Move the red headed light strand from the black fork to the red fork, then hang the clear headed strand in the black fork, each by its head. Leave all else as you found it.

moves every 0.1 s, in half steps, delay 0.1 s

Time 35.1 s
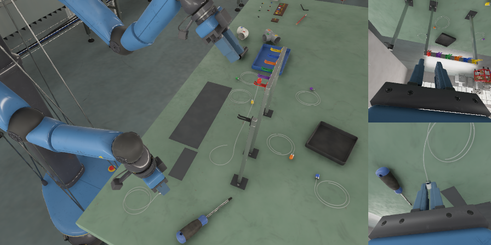C547 R482674342534594502446518582011e386627366 L536598399563571469545500590028e446609446

R540446520507518468500
R540444520507518468500
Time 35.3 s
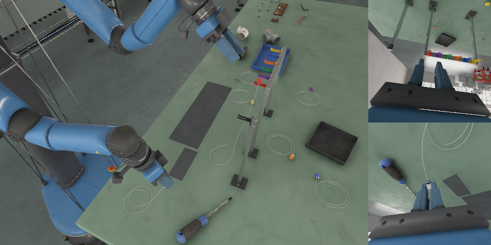C547 R486669344546589501455522586011e384629367 L536598399563571469545500590028e446609446

R538444519505520468500
R536444519505520468500
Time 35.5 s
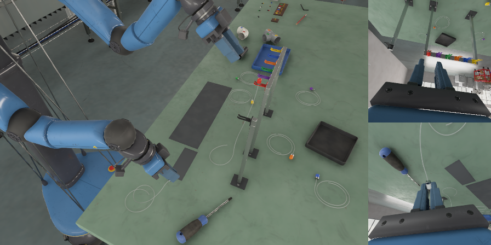C547 R491662346556583500464525590011e382630369 L536598399563571469545500590028e446609446

R536446519507518468500
R537444517507518468500
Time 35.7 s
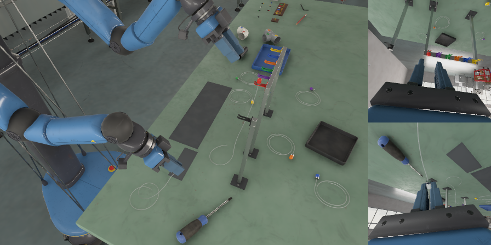C547 R495656348565576497474526593011e381631371 L536598399563571469545500590028e446609446

R537442517505518468500
R535444516505518468500
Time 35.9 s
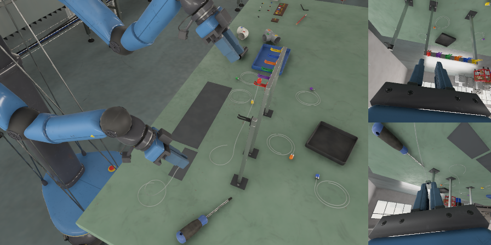C547 R499650350574567494484527595011e380632372 L536598399563571469545500590028e446609446

R534444518504518470500
R534442518504518470500
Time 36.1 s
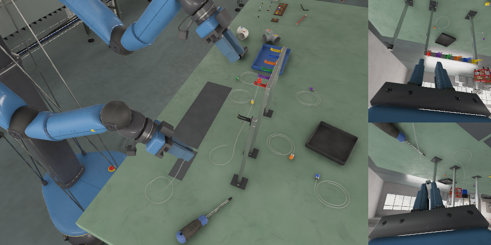C547 R503644352581558489494526596011e380632374 L536598399563571469545500590028e446609446

R535442516507518468500
R535442516507520468500
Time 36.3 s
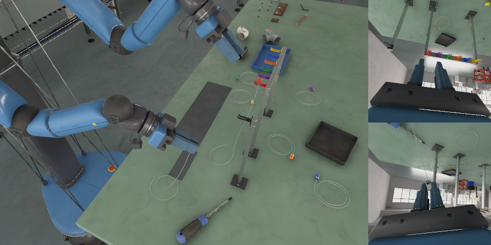C547 R508636354587546483506523597011e381632376 L536598399563571469545500590028e446609446

R535442516505520468500
R535442516505518468500
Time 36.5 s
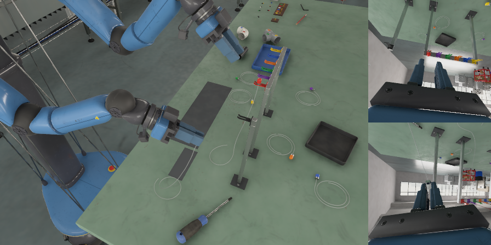C547 R511631355590538479514521597011e382631377 L536598399563571469545500590028e446609446

R533444514506518470500
R534446512506518470500
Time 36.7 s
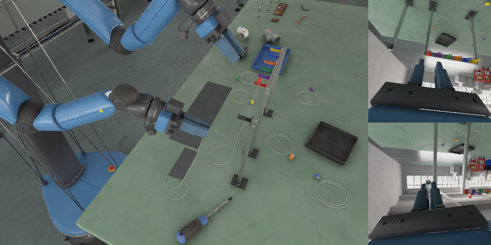C547 R515625357592528473523517596011e385630379 L536598399563571469545500590028e446609446

R534452512505516472500
R535456510504516476500
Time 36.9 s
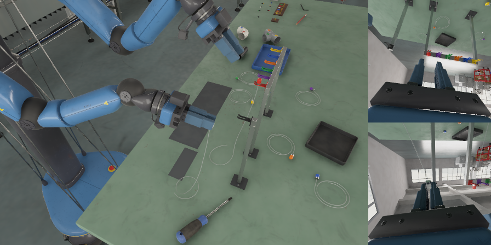C547 R519619358593518467531512594011e388628381 L536598399563571469545500590028e446609446

R533460507503514478500
R530466506503512480500
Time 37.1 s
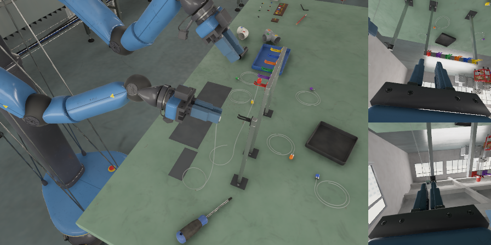C547 R524613360592508461539506592011e392625382 L536598399563571469545500590028e446609446

R524472504504510482500
R518478502502506488500
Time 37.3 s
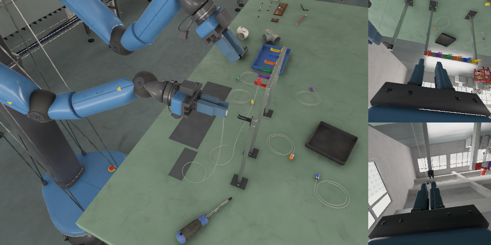C547 R527610360590503457542502591011e395623383 L536598399563571469545500590028e446609446

R512486502501504492500
hold
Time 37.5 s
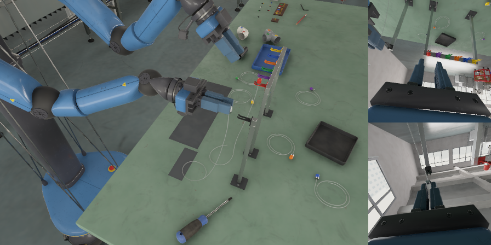C547 R528609360590501457543501590011e396621384 L536598399563571469545500590028e446609446

hold
hold
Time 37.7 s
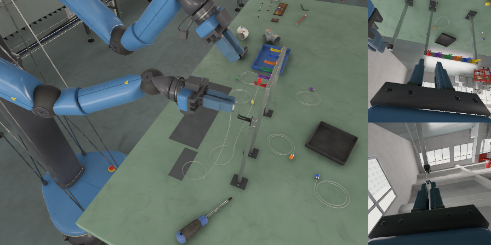C547 R528608360590500456544500590011e397621384 L536598399563571469545500590028e446609446

R500498500
hold
hold
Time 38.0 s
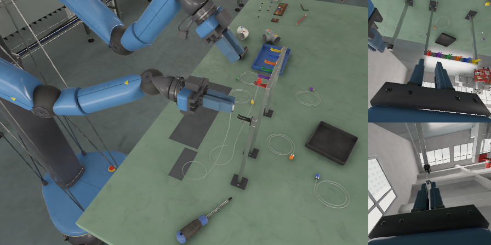C547 R528608360590500456544500590011e397621384 L536598399563571469545500590028e446609446

R511506493
R521508488502502501500
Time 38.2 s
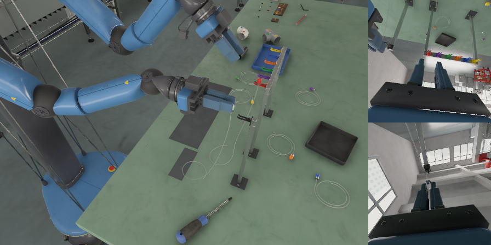C547 R529609360590500456544500590011e398620384 L536598399563571469545500590028e446609446

R524504487
R523502489
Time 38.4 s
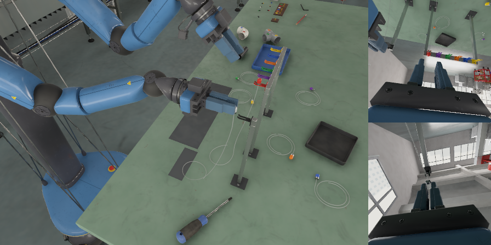C547 R532609358589500455545500589011e400618383 L536598399563571469545500590028e446609446

R520502490
R516502491
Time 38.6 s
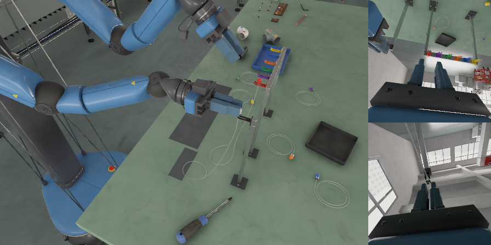C547 R534610357589500455545500589011e402616383 L536598399563571469545500590028e446609446

R508506494
R503510499
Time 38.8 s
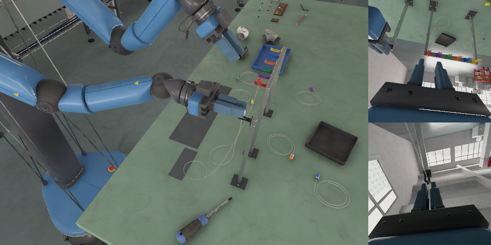C547 R536610356589500455545500589011e403615382 L536598399563571469545500590028e446609446

hold
hold
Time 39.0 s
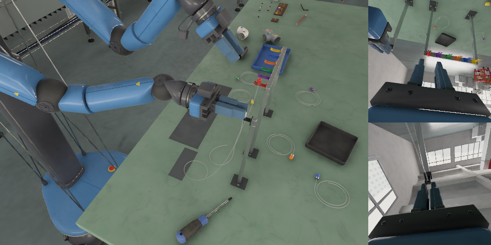C547 R536611356589500455545500589011e403615382 L536598399563571469545500590028e446609446

hold
R500500500500500500517
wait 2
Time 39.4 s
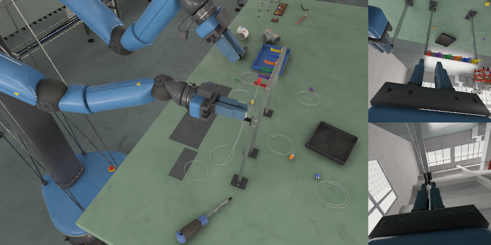C547 R536611356589500455545500589011e404615382 L536598399563571469545500590028e446609446

hold
hold
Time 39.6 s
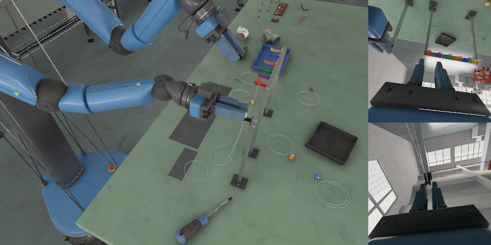C547 R536611356589500455545500589028e404615382 L536598399563571469545500590028e446609446

hold
R492496504
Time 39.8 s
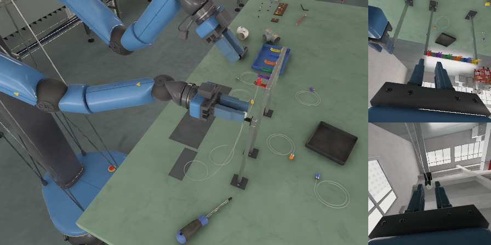C547 R536611356589500455545500589028e404615382 L536598399563571469545500590028e446609446

R482490511
R469482517
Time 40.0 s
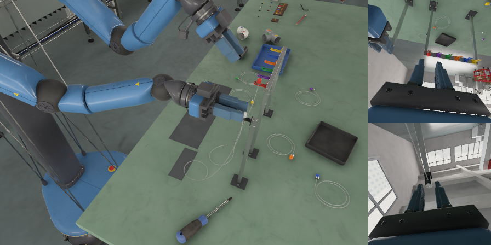C547 R534610357589500455545500589028e402616383 L536598399563571469545500590028e446609446

R455476521
R450472523
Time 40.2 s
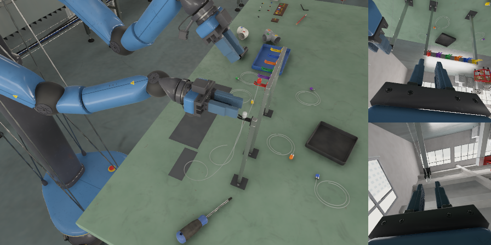C547 R530608360589500455545500589028e398620384 L536598399563571469545500589028e446609446

R452474524
R459478520
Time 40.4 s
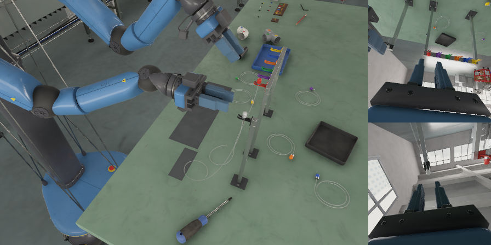C547 R523604363589500455545500589028e394623385 L536598399563571469545500589028e446609446

R471484516
R484490509
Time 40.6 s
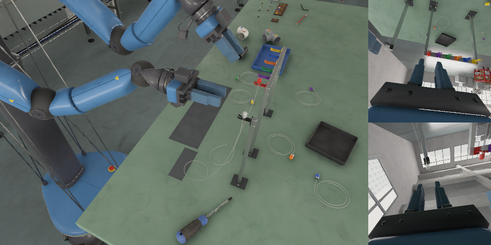C547 R520603364589500455545500589028e391625386 L536598399563571469545500590028e446609446

R492496504
hold
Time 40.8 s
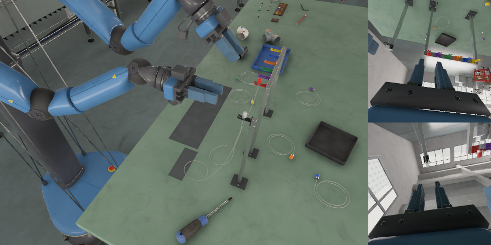C547 R520603365589500455545500589028e391626386 L536598399563571469545500590028e446609446

hold
hold
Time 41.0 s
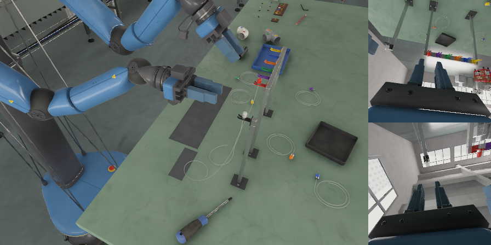C547 R520603365589500455545500589028e391626386 L536598399563571469545500590028e446609446

hold
hold
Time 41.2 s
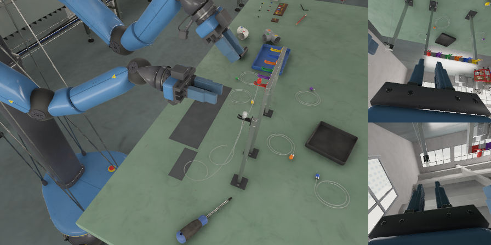C547 R520603365589500455545500589028e391626386 L536598399563571469545500590028e446609446

hold
hold
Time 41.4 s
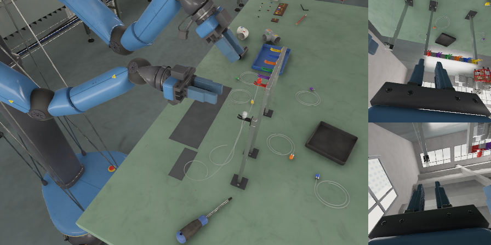C547 R520603365589500455545500589028e391626386 L536598399563571469545500590028e446609446

hold
hold
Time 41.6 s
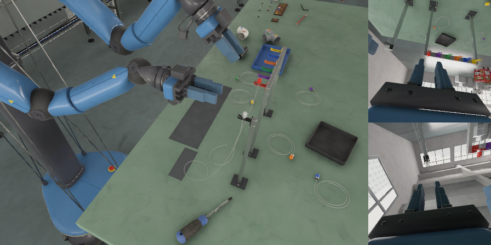C547 R520603365589500455545500589028e391626386 L536598399563571469545500590028e446609446

done
